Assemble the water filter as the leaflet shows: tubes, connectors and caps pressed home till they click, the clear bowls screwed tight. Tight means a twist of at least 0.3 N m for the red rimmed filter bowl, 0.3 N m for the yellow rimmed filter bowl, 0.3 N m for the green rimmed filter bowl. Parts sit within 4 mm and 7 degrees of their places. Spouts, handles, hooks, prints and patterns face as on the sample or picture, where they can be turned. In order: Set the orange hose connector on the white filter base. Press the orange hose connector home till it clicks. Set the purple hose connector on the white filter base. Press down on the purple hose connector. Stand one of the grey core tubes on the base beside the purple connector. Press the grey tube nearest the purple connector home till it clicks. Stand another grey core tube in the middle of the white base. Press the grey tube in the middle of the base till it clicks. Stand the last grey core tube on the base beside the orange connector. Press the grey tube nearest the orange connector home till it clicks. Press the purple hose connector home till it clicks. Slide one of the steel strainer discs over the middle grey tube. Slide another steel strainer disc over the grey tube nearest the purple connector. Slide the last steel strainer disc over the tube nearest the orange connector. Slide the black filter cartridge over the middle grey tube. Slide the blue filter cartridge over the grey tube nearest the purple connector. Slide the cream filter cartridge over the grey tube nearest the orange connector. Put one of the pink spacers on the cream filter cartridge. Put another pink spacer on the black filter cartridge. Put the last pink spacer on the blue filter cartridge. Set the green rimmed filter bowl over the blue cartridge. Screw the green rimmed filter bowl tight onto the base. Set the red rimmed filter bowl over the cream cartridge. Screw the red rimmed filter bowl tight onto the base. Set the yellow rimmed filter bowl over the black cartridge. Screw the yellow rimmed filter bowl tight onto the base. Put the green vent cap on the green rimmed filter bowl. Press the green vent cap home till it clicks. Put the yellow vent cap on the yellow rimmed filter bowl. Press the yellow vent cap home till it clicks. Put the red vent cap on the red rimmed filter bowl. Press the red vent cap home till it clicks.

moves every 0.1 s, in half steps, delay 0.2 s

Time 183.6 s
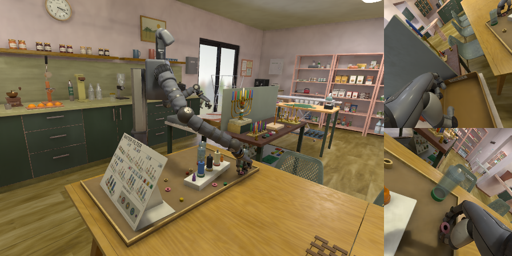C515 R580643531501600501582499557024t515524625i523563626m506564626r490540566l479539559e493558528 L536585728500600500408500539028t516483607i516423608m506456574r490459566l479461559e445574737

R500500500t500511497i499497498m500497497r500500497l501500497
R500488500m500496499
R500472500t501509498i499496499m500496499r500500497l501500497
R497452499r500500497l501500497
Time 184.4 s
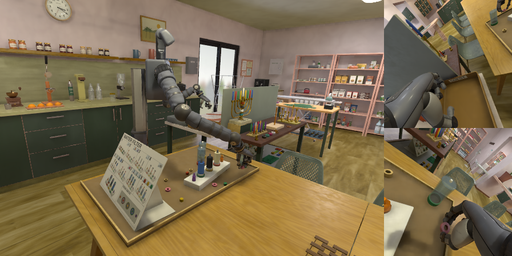C515 R579632531501600501582499557022t515526624i523562625m507563625r491540561l480539554e489553521 L536585728500600500408500539028t516483607i516423608m506456574r490459566l479461559e445574737

R448426515500506500500
R435436520503508501500
R423442524503508501500t501508499r499501499l500501499
R414450527502508499500
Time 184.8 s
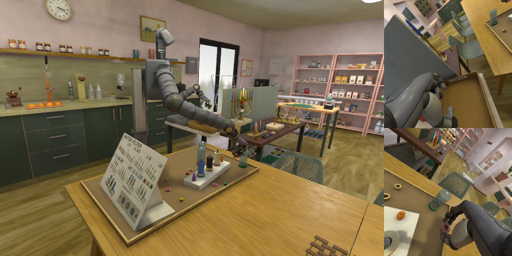C515 R569615533502600500584499554022t515526624i523562625m507563625r491541558l479540552e479539508 L536585728500600500408500539028t516483607i516423608m506456574r490459566l479461559e445574737

R412454528500508500500
R422464526501508502500r500501499l500501499
R436474523503506501500
R453492517503506501500
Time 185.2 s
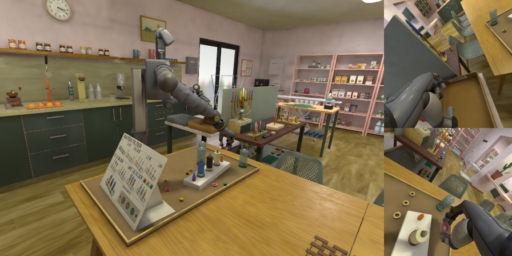C515 R551605538502600500587498549022t515526624i523562625m507563625r490541557l479541552e472514499 L536585728500600500408500539028t516483607i516423608m506456574r490459566l479461559e445574736

R472508510r500502499
R486516503
R494516500
hold
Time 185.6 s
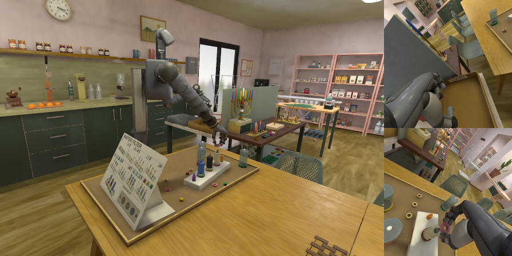C515 R543604541502600501589498546022t515526624i523562625m507563625r490543556l478542551e472502498 L536585728500600500408500539028t516483607i516423608m506456574r490459566l479461559e445574737

hold
hold
R500500500
hold
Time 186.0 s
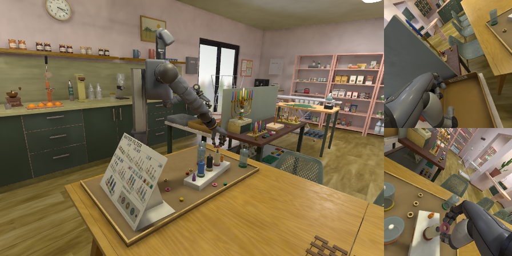C515 R543606541501600501589498546022t515526624i523562625m507563625r490543556l478542551e472503498 L536585728500600500408500539028t516483607i516423608m506456574r490459566l479461559e445574736

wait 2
R501508504
R502518506499500503500
R501520504
R502518499t502509498
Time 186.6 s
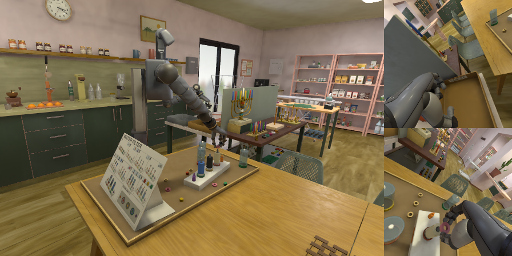C515 R543606542501600501589498546022t515526624i523562625m507563625r490543556l478542551e472504498 L536585728500600500408500539028t516483607i516423608m506456574r490459566l479461559e445574736

R500518500
R498520501
R500520500
R500516500t501506499i500497500
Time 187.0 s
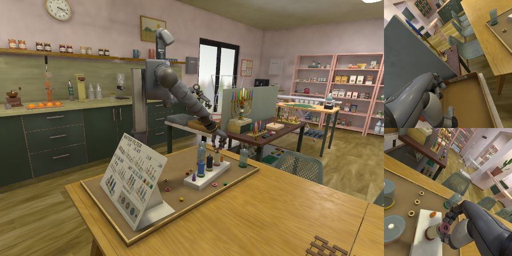C515 R543610542500600500589500546022t516526624i523562625m507563625r490543556l478542551e472509498 L536585728500600500408500539028t516483607i516423608m506456574r490459566l479461559e445574736

R500510500t500502500i500499500m500499500
R500506500t500499500i500501500m500501500
Rt500498500i500502500m500502500
Rt500497500i500503500m500504500
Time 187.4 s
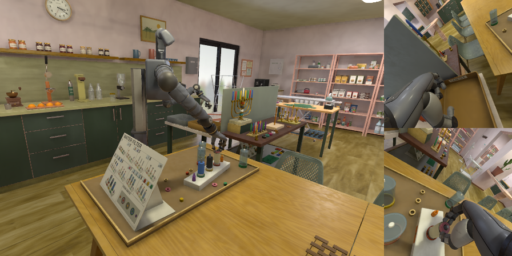C515 R543614542500600500589500546023t516525625i524563626m507563626r490543556l478542551e471513499 L536585728500600500408500539028t516483607i516423608m506456574r490459566l479461559e445574736

Rt500496500i500504500m500505500
Rt500496500i500508500m500508500r500498504l500499504
Rt499498500r500499503l500499503
Rr500498507l501498506
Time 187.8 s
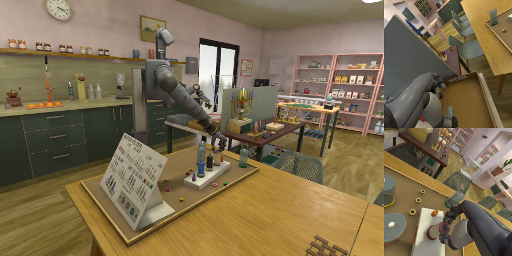C515 R543614542500600500589500546029t516522625i524566626m507567626r490543556l478542551e471513499 L536585728500600500408500539028t516483607i516423608m506456574r490459566l479461559e445574736

R500498500r500499504l500500503
R500486500r500500504l500500503
R499472498500502500500i500501500m500501500r500500502l500500502
R498464494500506500500r500500502
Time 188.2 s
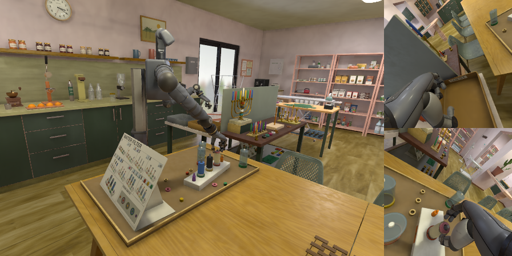C515 R543614542500600500589500546038t515520625i524572626m507573626r490541562l479540556e471513499 L536585728500600500408500539028t516483607i516423608m506456574r490459566l479461559e445574736

R497466491500514500500
R496478482500524500500r500500502l500500501
R496488476500534500500r500499501
R497494474500538500500r500499501
